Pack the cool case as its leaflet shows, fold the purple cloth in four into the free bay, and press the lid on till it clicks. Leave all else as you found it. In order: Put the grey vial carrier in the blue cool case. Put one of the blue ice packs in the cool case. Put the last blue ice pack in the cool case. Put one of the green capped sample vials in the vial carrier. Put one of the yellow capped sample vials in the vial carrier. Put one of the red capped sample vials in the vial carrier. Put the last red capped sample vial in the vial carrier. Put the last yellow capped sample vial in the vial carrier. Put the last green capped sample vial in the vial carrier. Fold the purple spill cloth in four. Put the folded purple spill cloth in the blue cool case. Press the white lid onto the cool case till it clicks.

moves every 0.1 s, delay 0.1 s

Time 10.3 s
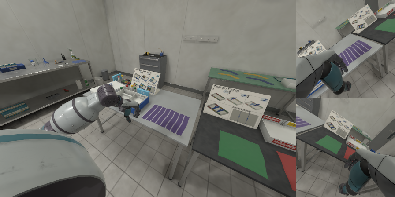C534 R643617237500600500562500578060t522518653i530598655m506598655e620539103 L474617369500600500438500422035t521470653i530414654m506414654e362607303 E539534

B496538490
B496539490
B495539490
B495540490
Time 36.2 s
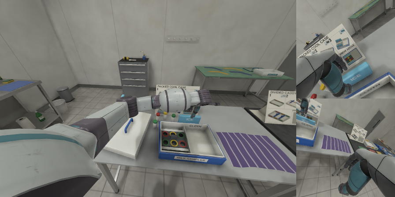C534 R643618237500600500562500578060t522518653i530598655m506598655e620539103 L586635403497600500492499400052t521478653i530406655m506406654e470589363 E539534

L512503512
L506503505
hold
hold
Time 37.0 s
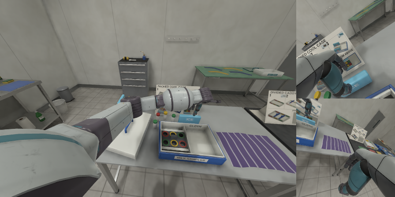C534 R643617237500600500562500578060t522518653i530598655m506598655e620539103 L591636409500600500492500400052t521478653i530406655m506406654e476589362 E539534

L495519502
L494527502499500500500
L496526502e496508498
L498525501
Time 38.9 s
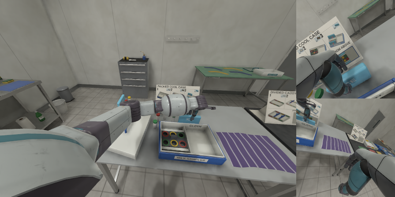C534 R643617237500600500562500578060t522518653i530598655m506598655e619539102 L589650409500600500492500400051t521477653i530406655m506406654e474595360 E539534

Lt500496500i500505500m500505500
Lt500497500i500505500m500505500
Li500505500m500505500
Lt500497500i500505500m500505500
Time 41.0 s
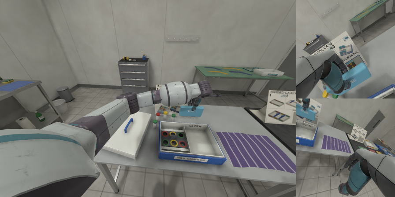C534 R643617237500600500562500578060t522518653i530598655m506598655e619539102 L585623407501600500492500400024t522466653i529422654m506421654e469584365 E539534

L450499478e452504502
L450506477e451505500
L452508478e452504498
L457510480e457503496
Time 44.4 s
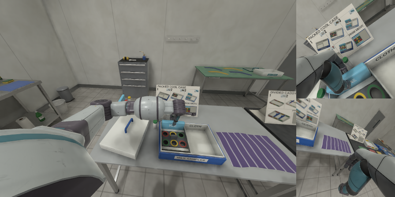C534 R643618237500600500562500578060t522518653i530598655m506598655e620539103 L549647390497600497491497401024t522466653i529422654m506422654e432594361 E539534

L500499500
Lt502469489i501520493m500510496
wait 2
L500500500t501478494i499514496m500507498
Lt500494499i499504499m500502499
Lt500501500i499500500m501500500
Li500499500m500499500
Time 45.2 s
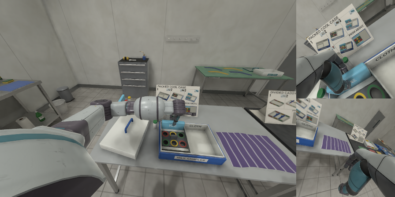C534 R643618237500600500562500578060t522518653i530598655m506598655e620539103 L549647390497600497491497400026t522467653i529421655m505421655e432594361 E539534

Lt500500499
Li500499500m500499500
Lt500502500i500497500m500496500
Lt500506500i500492500m500492500
hold
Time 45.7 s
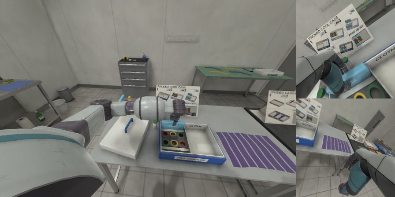C534 R643618237500600500562500578060t522518653i530598655m506598655e620539103 L548648390497600497491497400032t522470653i529418655m506418655e432594361 E539534

Lt500502500
L500498500t500499500
L500488500
L497478503t500500501i500498500m500498500
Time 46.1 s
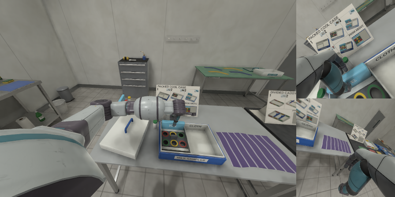C534 R643618237500600500562500578060t522518653i530598655m506598655e620539103 L548647390497600497491497400041t522473653i530412655m506412655e432594361 E539534

L486474511t500501500
L474479518500499500500
L467487522500493500500e476486501
L466494524500486500500e482490500
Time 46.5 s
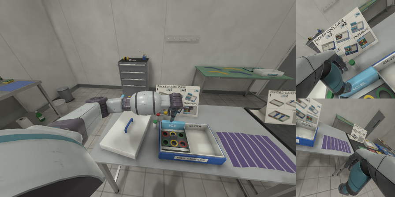C534 R643618237500600500562500578060t522518653i530598655m506598655e619539103 L542638394498600497492497400043t522474653i530410655m505410655e427590362 E539534

L464498526500481501500e484493498
L461497529500480501500e483494497
L456498532501481501500e480493497
L454500532501482500500e478493496
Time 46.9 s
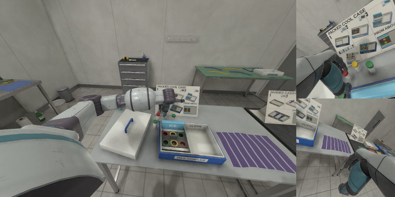C534 R643618237500600500562500578060t522518653i530598655m506598655e619539103 L526636405498600497517497402043t522474653i530410655m505410655e419586361 E539534

L452499533501482500500e479491496
L453497534501482500500e481490496
L453500533500482501500e483492496
L454498534501483501500e484492496
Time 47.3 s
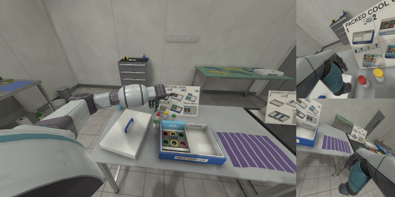C534 R643618237500600500562500578060t522518653i530598655m506598655e620539103 L508636418499600497541498409043t522474653i530410655m505410655e411583359 E539534

L453498534501483501500e485492497
L452499533501483501500e487493497
L453499533501483500500e489494497
L453497534501483500500e491494498
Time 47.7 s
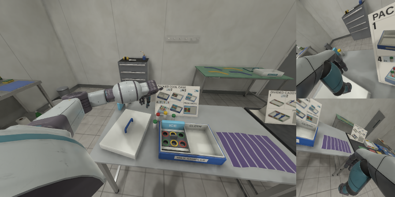C534 R643618237500600500562500578060t522518653i530598655m506598655e620539103 L488635431499600498562499421043t522474653i530410655m505410655e404580358 E539534

L453499533501482501500e494495499
L454500532501483501500e497496500
L454497533501483501500e498495500
L453498533501483501500e500496501
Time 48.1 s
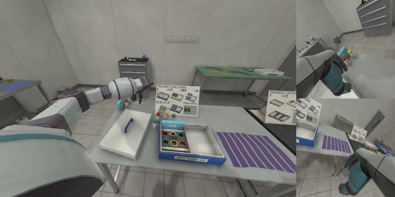C534 R643617237500600500562500578060t522518653i530598655m506598655e619539102 L469635445500600498579499438044t522474653i530410655m505410655e402578357 E539534

L453500533501482501500e504497503
L453499534501482500500
L454498533501482500500
L456499532501482501500
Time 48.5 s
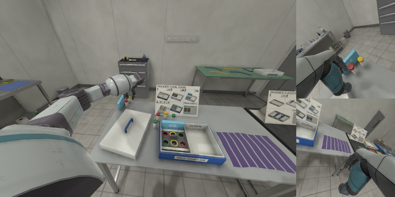C534 R643617237500600500562500578060t522518653i530598655m506598655e620539102 L450634458500600498592499460044t522474653i530410655m505410655e403576358 E539534

L460500529502481501500
L464500527502481501500
L468501523501485502500
L472502521501491501500
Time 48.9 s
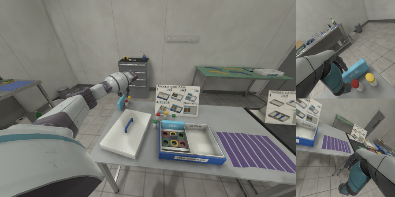C534 R643617237500600500562500578060t522518653i530598655m506598655e620539103 L433634469501600499599499485044t522474653i530410655m505410655e410576361 E539534

L477505517501496501500
L483506513
L492504507
L497501503
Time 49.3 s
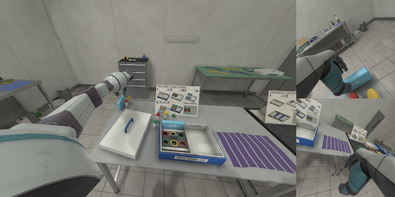C534 R643617237500600500562500578060t522518653i530598655m506598655e620539103 L425636475501600499600499491044t522474653i530410655m505410655e417576364 E539534

hold
L501500500
hold
hold
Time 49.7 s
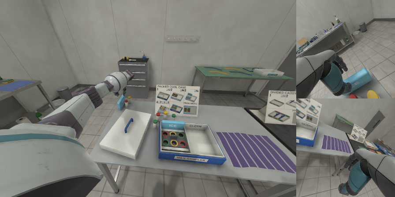C534 R643617237500600500562500578060t522518653i530598655m506598655e620539103 L424636476500600500600500491044t522474653i530410655m505410655e417576364 E539534

hold
L497509501t500502500i500498500m500498500
L495518501501499500500t500504500i500496500m500496500e501503500
L495526500
L497526500
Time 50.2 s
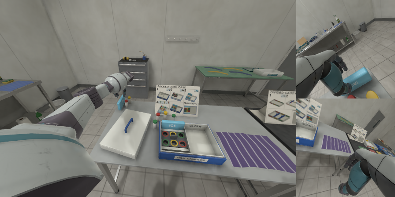C534 R643618237500600500562500578060t522518653i530598655m506598655e619539103 L423641476500600500600500492049t521477653i530407655m505407655e417577364 E539534

L499525500
L500521500
L500513500
hold
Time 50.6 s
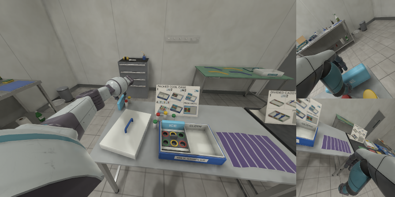C534 R643617237500600500562500578060t522518653i530598655m506598655e619539102 L423650476500600500600500492051t521478653i530406655m505406655e419580363 E539534

hold
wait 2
Lt500498500i500502500m500502500
Lt500494500i500505500m500506500
Li500505500
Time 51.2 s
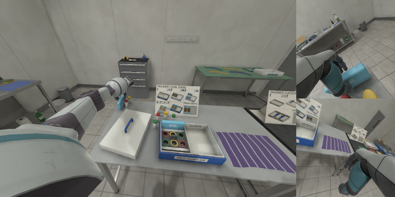C534 R643617237500600500562500578060t522518653i530598655m506598655e619539102 L422651476500600501600500492049t521477653i530407655m505407655e420581363 E539534

Li500505500m500506500
Lt500497500i500505500m500506500
Lt500497500i500505500m500506500
Lt500497500i500506500m500506500
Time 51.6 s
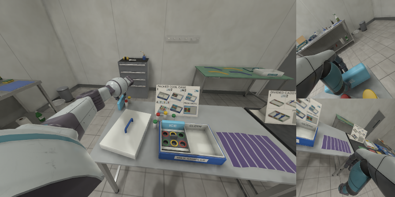C534 R643617237500600500562500578060t522518653i530598655m506598655e620539103 L422651476500600501600500492036t522471653i530414655m505416655e420581363 E539534

Lt500497500i500506500m500506500
Lt500496500i500506500m500506500
Lt500496500i500506500m500500499
Lt500499500i500501500m500502499
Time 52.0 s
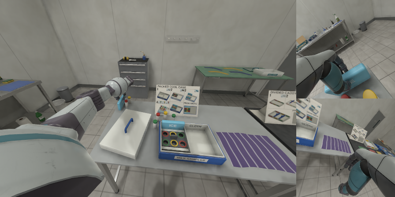C534 R643617237500600500562500578060t522518653i530598655m506598655e620539103 L422650476500600501600500492027t522469653i530421655m505421655e420581363 E539534

Lt501488497i500507497m501506497
Lt502477493i500515494m501510496
Lt503469490i500520493m501512496
L500498500
L500487500m500512496
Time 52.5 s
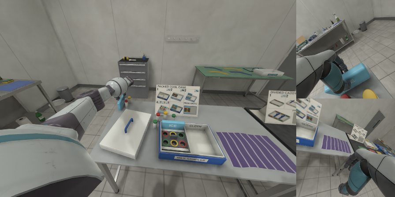C534 R643617237500600500562500578060t522518653i530598655m506598655e620539102 L422651476500600501600500492024t522467653i530422654m506422654e420581363 E539534

L500473500
L500455500i499519493
L501445498
L507442493e487479501
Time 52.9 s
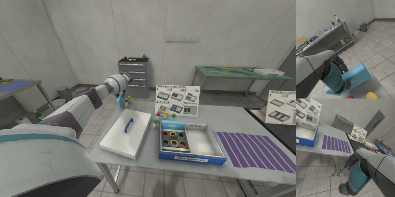C534 R643617236500600500562500578060t522518653i530598655m506598655e620539102 L423639476500600501600500492024t522467653i530423654m506422655e417577363 E539534

L513448485e483481499
L522460475499504500500e475488494
L527473467499510500500e469494490
L533483461499515500500e466497486
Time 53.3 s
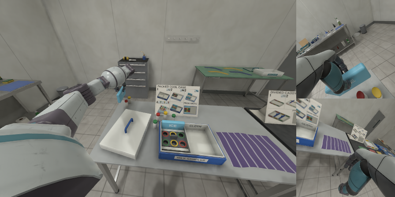C534 R643618236500600500562500578060t522518653i530598655m506598655e619539102 L429620469499600501599501488024t522467653i530423654m506422655e409571362 E539534

L536488458499517499500e468495486
L538494455498517499500e473497487
L538496455498516499500e478497489
L539498456498515499500e483497491
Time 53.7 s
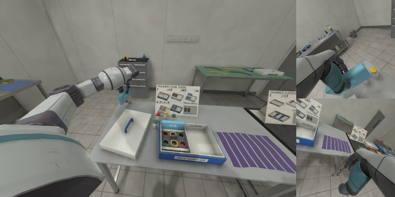C534 R643617237500600500562500578060t522518653i530598655m506598655e620539102 L443617452499600502594501466024t522467653i530423654m506422655e396569356 E539534

L539500455498515499500e487498493
L539500455499514499500e491499495
L539500455499514499500e494500496
L539499455499514499500e497501498
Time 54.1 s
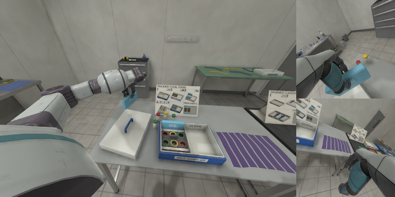C534 R643617236500600500562500578060t522518653i530598655m506598655e620539102 L459617435499600502585501448024t522467653i530423654m506422655e390568353 E539534

L539499455498515500500e499502499
L539500455498515500500e503504501
L539499456499515499500e505505502
L539500455499514499500e508507503
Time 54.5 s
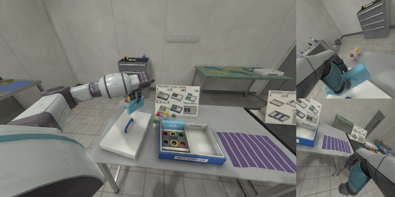C534 R643617237500600500562500578060t522518653i530598655m506598655e620539102 L474617417499600501573501432024t522467653i530423654m506422655e390569353 E539534

L539501455499514500500e512508505
L540499455499514500500
L539499455499515500500
L539500455498515499500
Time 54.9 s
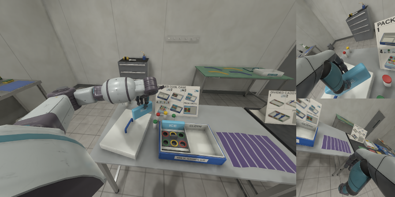C534 R643617237500600500562500578060t522518653i530598655m506598655e620539102 L490617400500600501558501419024t522467653i530423654m506422655e394572354 E539534

L539499456499515499500
L539499455499514500500e525509510
L538499455499514500500e527502512
L539499456499514500500e529497513
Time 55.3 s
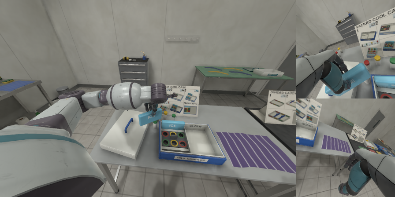C534 R643617237500600500562500578060t522518653i530598655m506598655e620539102 L505617382500600501541501409024t522467653i530423654m506422655e402578357 E539534

L539499456499515500500e532496514
L539498456499515500500e535496514
L538500455499515500500e536496513
L538500455499516499500e538488513
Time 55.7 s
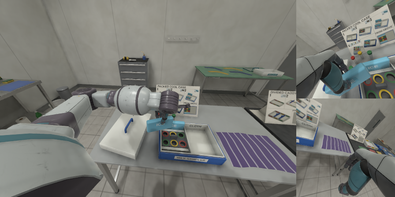C534 R643618236500600500562500578060t522518653i530598655m506598655e620539102 L521618364500600500521500402024t522467653i530423654m506422655e415577363 E539534

L537501456499517499500e538477515
L535504459499517500500e537473514
L532506463499516500500e534483510
L527509469499511500500e533493506
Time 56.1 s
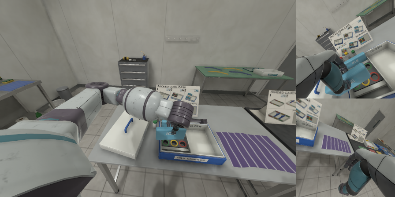C534 R643617237500600500562500578060t522518653i530598655m506598655e620539103 L536620347500600501498501400024t522467653i530423654m506422655e430570369 E539534

L521514474499505500500e533496505
L515516483e525498503
L509517490e515504500
L503513495e505507499
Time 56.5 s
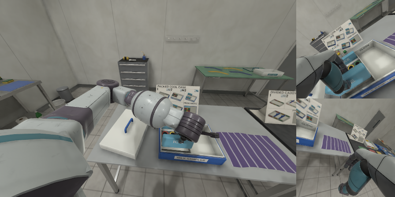C534 R643617237500600500562500578060t522518653i530598655m506598655e619539102 L544626338500600500491500400024t522467653i530423654m506422655e443568371 E539534

Le501503499
hold
hold
hold
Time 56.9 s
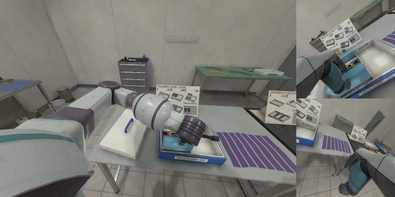C534 R643618237500600500562500578060t522518653i530598655m506598655e620539103 L545628338500600500491500400024t522467653i530423654m506422655e445570370 E539534

hold
hold
hold
L502503501500500501500t502469490
L503508503500501502500
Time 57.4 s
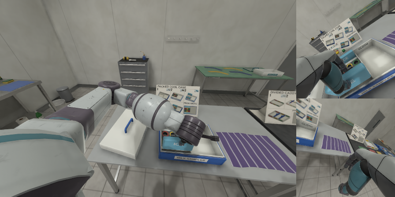C534 R643618237500600500562500578060t522518653i530598655m506598655e620539103 L544628338500600500491500400024t522467653i530423654m506422655e445570370 E539534

L503513502
L500514500
L499514498e501505499
L498514498500500500500e501505499
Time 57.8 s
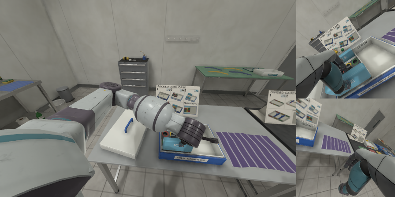C534 R643618237500600500562500578060t522518653i530598655m506598655e619539103 L545632338498600500490499400024t522467653i530423654m506422655e446572370 E539534

L499515498e501506499
L499516498e500508498
L500517499e500508498
L500519499e500509497
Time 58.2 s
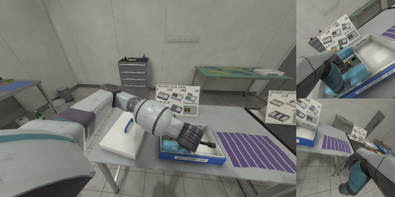C534 R643617236500600500562500578060t522518653i530598655m506598655e619539102 L545639337498600500490499400024t522467653i530423654m506422655e446574369 E539534

L500518500e500508497
L500515500e500507498
L499510500e500505499
Le500502499
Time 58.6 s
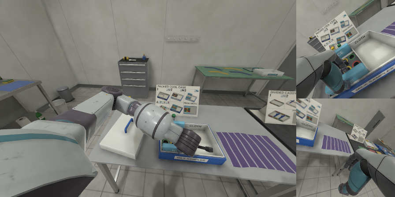C534 R643617237500600500562500578060t522518653i530598655m506598655e620539102 L545647337498600500490499400024t522467653i530423654m506422655e446578368 E539534

hold
hold
hold
L500501500t501484496i500510497m500506498
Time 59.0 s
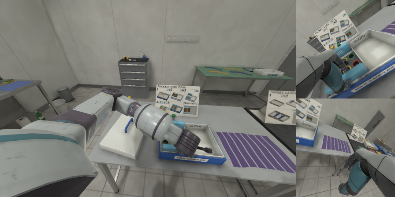C534 R643618237500600500562500578060t522518653i530598655m506598655e620539103 L545648337498600500490499400024t522467653i530423654m506422655e446579368 E539534

Lt499500500i500501500m500501500
Lt500501500i500499500m500499500
hold
Lt500500499i500499500m500499500
Lt500501500i500499500m500499500
Lt500504500i500495500m500495500
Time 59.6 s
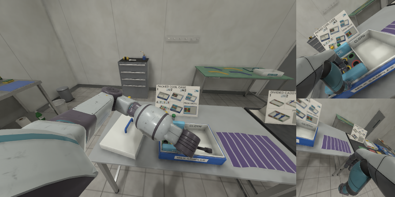C534 R643618237500600500562500578060t522518653i530598655m506598655e620539103 L545648337498600499490499400029t522469653i530420655m505420655e446579368 E539534

Lt500507500i500490499m500489499
Lt500504500i500492500m500492499
Lt499500500i500496500
L500493500
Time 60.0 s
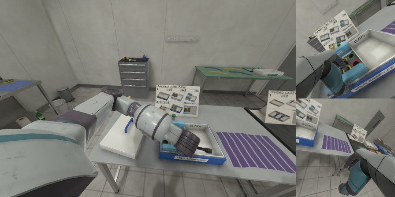C534 R643617237500600500562500578060t522518653i530598655m506598655e620539103 L545649337498600499490499400043t522475653i530411654m505411654e446579368 E539534

L500481500t500498500m500501500
L497473507t500503500i500496500m500496500
L490474519t500504500e481479504
L482481533e466477502
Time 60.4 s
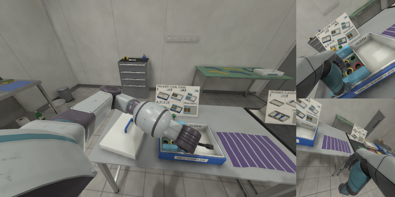C534 R643618237500600500562500578060t522518653i530598655m506598655e619539103 L544641339498600500490500400045t521474653i530409654m505409654e444576369 E539534

L477489544e455480499
L474496549e450484495
L473499551500499499500e451485493
L474498551e454485491
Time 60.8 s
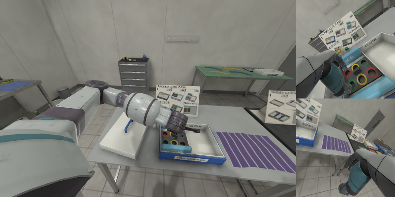C534 R643617237500600500562500578060t522518653i530598655m506598655e620539102 L535637356498600499490499400049t521477653i530407655m505407654e429568368 E539534

L474500550e457487490
L474500550e461489489
L474501549501499499500e464490489
L476501546
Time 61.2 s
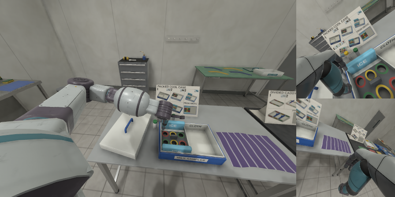C534 R643617237500600500562500578060t522518653i530598655m506598655e619539103 L524637376498600499491499400049t521477653i530407655m505407654e411563365 E539534

L480502540
L484504532500500499500
L488507524
L492506515
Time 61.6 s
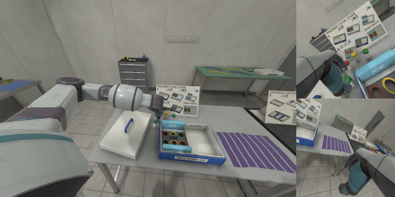C534 R643617237500600500562500578060t522518653i530598655m506598655e620539102 L516638391499600499492499400049t521477653i530407655m505407654e402561361 E539534

L496504507
hold
hold
hold
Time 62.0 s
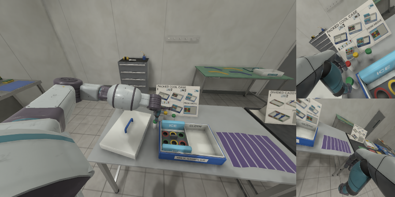C534 R643617237500600500562500578060t522518653i530598655m506598655e620539102 L515640394500600499492499400049t521477653i530407655m505407654e400561360 E539534

hold
L498507500
L497515501501500500500
L497521501e500504500
L498521501e502504500
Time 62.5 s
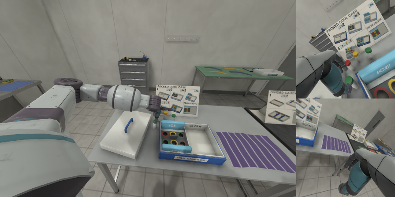C534 R643617237500600500562500578060t522518653i530598655m506598655e619539103 L514641394500600500492500400049t521477653i530407655m505407654e399562360 E539534

L499519501e502504500
L499516500
L500511499
hold
